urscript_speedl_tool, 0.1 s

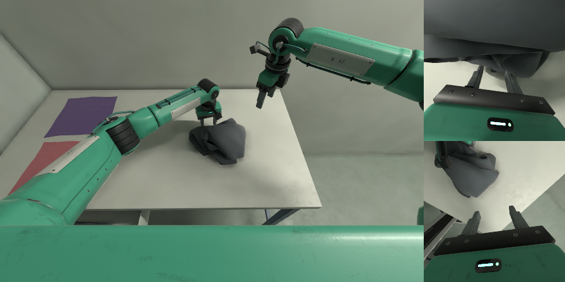R 191 421 484, 0 100 1, 65 0 76, 67. L -16 655 565, 0 100 0, -96 0 -29, 50. Base. Head 0 54. Camera 1484, 0 82 58, 100 0 0

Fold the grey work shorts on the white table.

speedl(in_tool([0.000, 0.000, 0.000, 0.00, 0.00, 0.00]), a=5) # right
rq_move(99) # right
speedl(in_tool([0.008, 0.002, 0.033, 0.00, 0.00, 0.00]), a=5) # left
rq_move(139) # left
set_base([0.000, 0.000, 0.00])
set_head([0.00, 0.00])
